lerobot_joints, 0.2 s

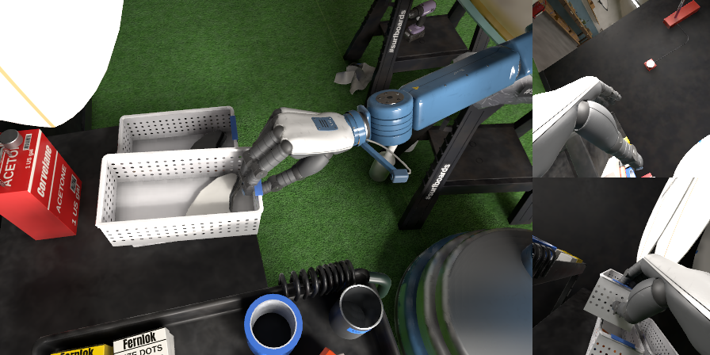R joints -32 23 18 119 -36 -13 72, 565 -530 199, 74 -11 -66, 62 -27 74, 9, tips 21 50 176, 33 85 177, 9 74 177, -14 61 80, -31 59 72. L joints -25 12 -20 132 -32 -9 127, 536 44 380, 55 -82 14, -83 -56 -4, 136, tips 21 15 175, 30 -148 177, 6 -149 178, -18 -150 173, -40 -147 146. Torso joints 312. Camera 743 -235 812, -29 -42 -86, -84 54 2
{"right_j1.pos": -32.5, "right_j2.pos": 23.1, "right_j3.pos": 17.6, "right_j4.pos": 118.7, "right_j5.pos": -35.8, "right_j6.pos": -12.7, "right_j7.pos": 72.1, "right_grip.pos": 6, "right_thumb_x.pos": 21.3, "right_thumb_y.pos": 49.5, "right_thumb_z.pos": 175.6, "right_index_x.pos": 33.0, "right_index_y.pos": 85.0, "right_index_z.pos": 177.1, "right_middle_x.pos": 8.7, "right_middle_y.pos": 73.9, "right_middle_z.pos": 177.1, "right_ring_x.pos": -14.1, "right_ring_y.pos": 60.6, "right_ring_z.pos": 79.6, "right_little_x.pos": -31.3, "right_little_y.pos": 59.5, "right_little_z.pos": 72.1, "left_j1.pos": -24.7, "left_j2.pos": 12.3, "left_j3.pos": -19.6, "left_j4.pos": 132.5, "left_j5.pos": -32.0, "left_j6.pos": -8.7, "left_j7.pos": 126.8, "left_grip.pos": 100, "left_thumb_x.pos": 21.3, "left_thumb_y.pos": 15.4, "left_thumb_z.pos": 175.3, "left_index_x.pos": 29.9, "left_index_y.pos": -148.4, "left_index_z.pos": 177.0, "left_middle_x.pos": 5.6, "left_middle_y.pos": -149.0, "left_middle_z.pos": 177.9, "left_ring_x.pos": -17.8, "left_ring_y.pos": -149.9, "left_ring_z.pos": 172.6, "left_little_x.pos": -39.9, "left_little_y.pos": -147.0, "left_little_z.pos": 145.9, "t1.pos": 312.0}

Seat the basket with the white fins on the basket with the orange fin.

{"right_j1.pos": -33.2, "right_j2.pos": 23.1, "right_j3.pos": 21.7, "right_j4.pos": 115.6, "right_j5.pos": -34.7, "right_j6.pos": -8.6, "right_j7.pos": 72.8, "right_grip.pos": 0, "right_thumb_x.pos": 21.5, "right_thumb_y.pos": 59.3, "right_thumb_z.pos": 172.7, "right_index_x.pos": 32.5, "right_index_y.pos": 81.3, "right_index_z.pos": 176.1, "right_middle_x.pos": 8.4, "right_middle_y.pos": 69.8, "right_middle_z.pos": 175.0, "right_ring_x.pos": -14.3, "right_ring_y.pos": 60.5, "right_ring_z.pos": 79.3, "right_little_x.pos": -30.8, "right_little_y.pos": 59.4, "right_little_z.pos": 72.0, "left_j1.pos": -24.7, "left_j2.pos": 12.3, "left_j3.pos": -19.5, "left_j4.pos": 132.5, "left_j5.pos": -32.0, "left_j6.pos": -8.7, "left_j7.pos": 126.8, "left_grip.pos": 100, "left_thumb_x.pos": 21.3, "left_thumb_y.pos": 15.4, "left_thumb_z.pos": 175.3, "left_index_x.pos": 29.9, "left_index_y.pos": -148.4, "left_index_z.pos": 177.0, "left_middle_x.pos": 5.6, "left_middle_y.pos": -149.0, "left_middle_z.pos": 177.9, "left_ring_x.pos": -17.8, "left_ring_y.pos": -149.9, "left_ring_z.pos": 172.6, "left_little_x.pos": -39.9, "left_little_y.pos": -147.0, "left_little_z.pos": 145.9, "t1.pos": 312.0}
